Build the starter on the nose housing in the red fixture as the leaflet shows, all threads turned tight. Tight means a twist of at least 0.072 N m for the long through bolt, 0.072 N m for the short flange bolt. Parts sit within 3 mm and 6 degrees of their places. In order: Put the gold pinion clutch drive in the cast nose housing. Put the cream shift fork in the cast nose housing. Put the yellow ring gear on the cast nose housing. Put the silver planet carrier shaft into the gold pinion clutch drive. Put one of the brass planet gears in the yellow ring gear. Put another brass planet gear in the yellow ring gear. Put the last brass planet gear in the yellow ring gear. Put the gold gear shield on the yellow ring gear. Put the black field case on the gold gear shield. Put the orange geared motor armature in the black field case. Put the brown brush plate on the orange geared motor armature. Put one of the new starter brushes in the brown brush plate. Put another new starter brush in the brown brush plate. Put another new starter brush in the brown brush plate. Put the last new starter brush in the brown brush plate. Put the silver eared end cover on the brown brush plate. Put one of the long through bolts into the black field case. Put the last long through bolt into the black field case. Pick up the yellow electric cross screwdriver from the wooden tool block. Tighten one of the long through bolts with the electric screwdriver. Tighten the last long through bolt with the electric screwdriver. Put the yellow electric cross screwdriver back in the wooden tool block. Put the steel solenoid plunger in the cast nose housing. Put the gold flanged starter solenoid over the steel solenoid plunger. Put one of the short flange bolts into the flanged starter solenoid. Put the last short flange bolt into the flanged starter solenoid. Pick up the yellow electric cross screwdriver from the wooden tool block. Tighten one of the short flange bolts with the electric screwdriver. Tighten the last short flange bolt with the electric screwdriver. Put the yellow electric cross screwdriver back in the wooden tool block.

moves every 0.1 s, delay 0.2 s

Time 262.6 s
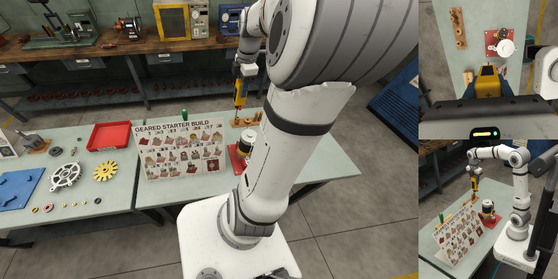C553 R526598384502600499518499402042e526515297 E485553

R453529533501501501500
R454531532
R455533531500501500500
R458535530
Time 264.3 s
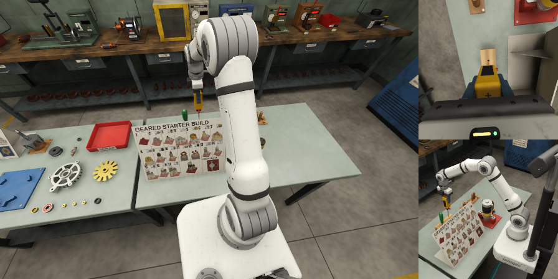C553 R485633413502600500515500401042e509535333 E485553

R501511499
R500510499
R500515500
R500521500
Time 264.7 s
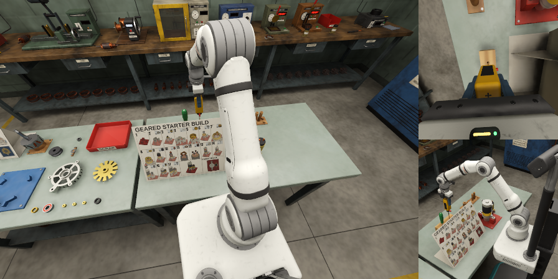C553 R485638413502600500514500401042e509536335 E485553

R500526500
R500526500
R500520499
R500512499
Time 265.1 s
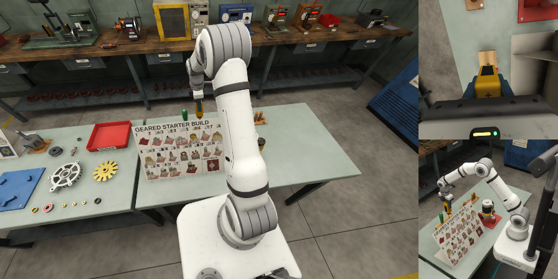C553 R485648413502600500514500401042e507540339 E485553

R500505499
hold
hold
R500500500500500500512
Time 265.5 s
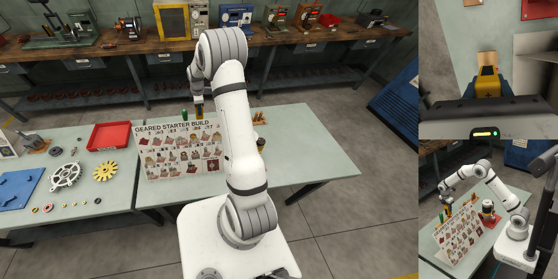C553 R485652413502600500514500401042e507541340 E485553

hold
hold
hold
hold
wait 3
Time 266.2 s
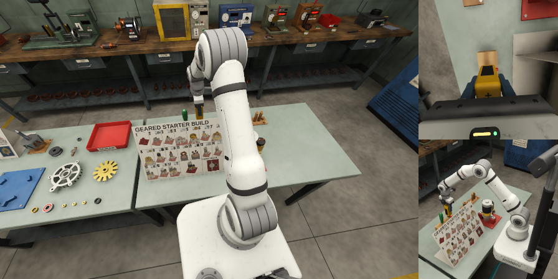C553 R485653413502600500514500401054e507541340 E485553

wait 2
R501498500
R501492500
R500486500
R500480499
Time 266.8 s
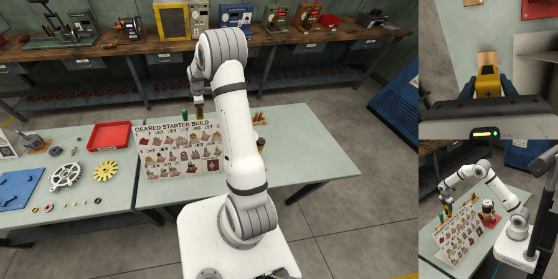C553 R485652413502600500514500401054e507541340 E485553

R500476499
R500474500
R500474500
R501471497
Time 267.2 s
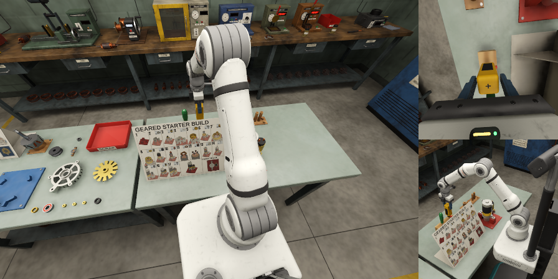C553 R485643413502600500514500401054e508537337 E485553

R502468492
R504469485
R506476478
R506486479
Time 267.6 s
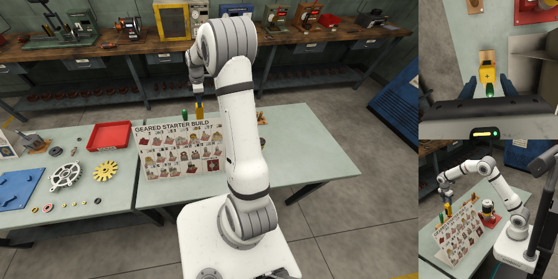C553 R486632411502600500514500401054e510532330 E485553

R505493484
R503498492
hold
hold
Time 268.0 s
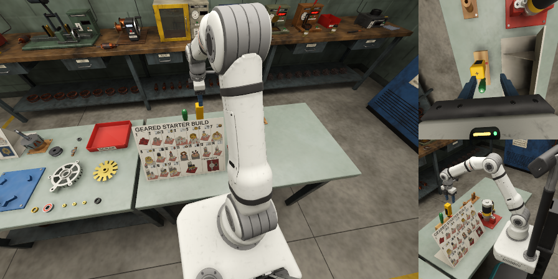C553 R488627403502600500514500401054e512528324 E485553

hold
hold
hold
hold
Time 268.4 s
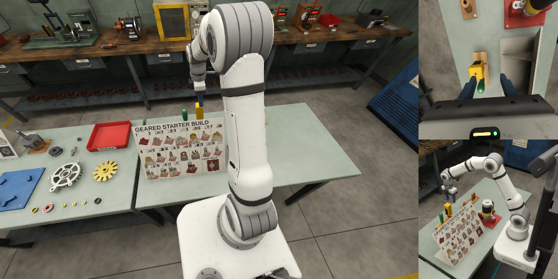C553 R488627403502600500514500401054e512528324 E485553

hold
hold
hold
hold
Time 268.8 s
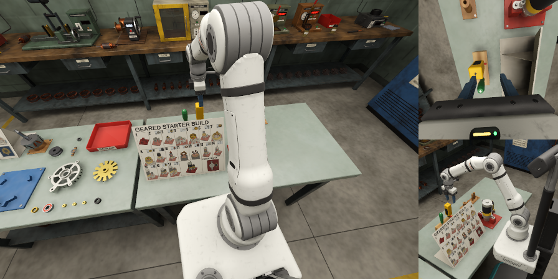C553 R488627403502600500514500401054e512528324 E485553

done
